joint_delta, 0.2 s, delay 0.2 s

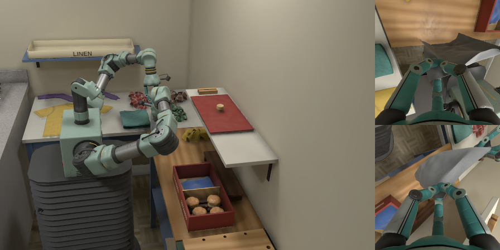R joints 119 27 -82 111 -84 73 -147, 394 61 292, 9 61 -79, 79 44 43, 0, tips 0 -4 147, 8 2 148, -5 7 148. L joints 144 57 -112 107 -85 110 -47, 396 264 287, 8 -27 -96, 48 -83 28, 0, tips 0 7 148, 6 -1 148, -8 -6 149. Torso joints 208. Base. Camera 127 -1540 1156, 22 85 -49, 97 -22 4

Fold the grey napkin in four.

R492500502503497492487532t500523485i469485475m529480476 L509493497502489510503533t500474484i471515476m532519474 B500500500
